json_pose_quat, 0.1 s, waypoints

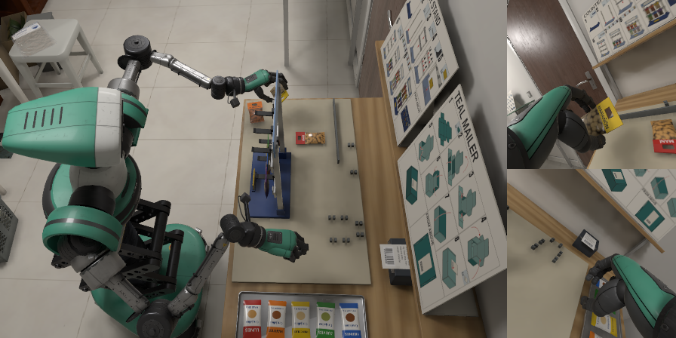R 625 -176 940, 25 0 -97, 97 -1 25, 30, tips 15 24 125, 23 69 125, 7 69 125, -10 40 66, -21 39 59. L 582 423 965, 67 10 -74, -66 -37 -65, 51, tips 15 -10 124, 23 -76 125, 6 -77 126, -10 -43 56, -22 -42 51. Base. Camera 627 -689 2079, -9 57 -82, 100 5 -7
{"right": {"position": [0.625, -0.176, 0.940], "rotation": [0.088, 0.705, 0.697, 0.090], "gripper": 0.030, "thumb": [0.015, 0.024, 0.125], "index": [0.023, 0.069, 0.125], "middle": [0.007, 0.069, 0.125], "ring": [-0.010, 0.040, 0.066], "little": [-0.021, 0.039, 0.059]}, "left": {"position": [0.582, 0.423, 0.965], "rotation": [0.241, -0.783, 0.505, -0.271], "gripper": 0.051, "thumb": [0.015, -0.010, 0.124], "index": [0.023, -0.076, 0.125], "middle": [0.006, -0.077, 0.126], "ring": [-0.010, -0.043, 0.056], "little": [-0.022, -0.042, 0.051]}, "base": [0.000, 0.000, 0.000]}

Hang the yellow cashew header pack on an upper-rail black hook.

{"right": {"position": [0.625, -0.176, 0.939], "rotation": [0.093, 0.704, 0.698, 0.090], "gripper": 0.029, "middle": [0.007, 0.069, 0.126]}, "left": {"position": [0.536, 0.331, 0.995], "rotation": [0.310, -0.762, 0.366, -0.435], "gripper": 0.037, "thumb": [0.016, -0.023, 0.124], "index": [0.023, -0.070, 0.124], "middle": [0.006, -0.070, 0.124], "little": [-0.021, -0.041, 0.052]}}
